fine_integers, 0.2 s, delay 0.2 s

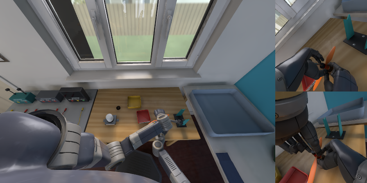R 434 -75 41, 72 45 -53, 53 -85 0, 4, tips 15 33 124, 16 59 125, 7 45 63, -10 43 56, -22 42 51. L 438 -70 85, 0 0 -100, -99 -14 0, 27, tips 15 -26 124, 24 -69 125, 6 -68 125, -10 -40 66, -21 -39 60. Base. Camera 106 20 787, 61 17 -78, 27 -96 0
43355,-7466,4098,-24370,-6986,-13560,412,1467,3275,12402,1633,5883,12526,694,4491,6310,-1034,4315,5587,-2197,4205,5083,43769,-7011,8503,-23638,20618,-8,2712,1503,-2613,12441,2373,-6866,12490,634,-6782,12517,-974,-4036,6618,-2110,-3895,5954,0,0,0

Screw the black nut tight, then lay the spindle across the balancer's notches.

43370,-7480,4107,-24368,-6992,-13567,0,1981,6474,10915,2227,2702,10853,690,4496,6305,-1072,4273,5543,-2156,4201,5077,43674,-7096,8426,-23233,21058,24,1502,1492,-3102,12445,2373,-6322,12541,635,-6073,12524,-981,-4059,6595,-2131,-3939,5920,6,0,-1
